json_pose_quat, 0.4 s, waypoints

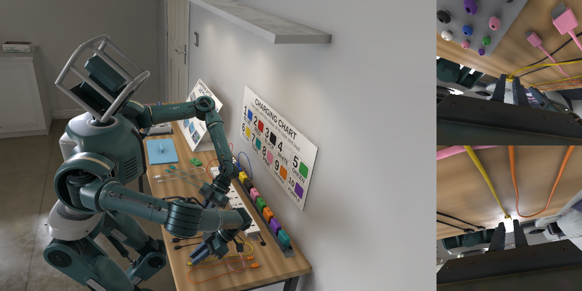R 363 -190 28, -68 -21 -70, 30 -95 -1, 18. L 370 -20 57, -45 -46 -77, 71 -70 1, 16. Base. Camera 414 -984 910, 0 87 -49, 100 3 6
{"right": {"position": [0.363, -0.190, 0.028], "rotation": [0.056, 0.910, 0.143, -0.384], "gripper": 0.018}, "left": {"position": [0.370, -0.020, 0.057], "rotation": [0.135, 0.868, 0.360, -0.314], "gripper": 0.016}, "base": [0.000, 0.000, 0.000]}

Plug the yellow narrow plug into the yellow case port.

{"right": {"position": [0.363, -0.189, 0.014], "rotation": [0.058, 0.910, 0.143, -0.385]}, "left": {"gripper": 0.000}}
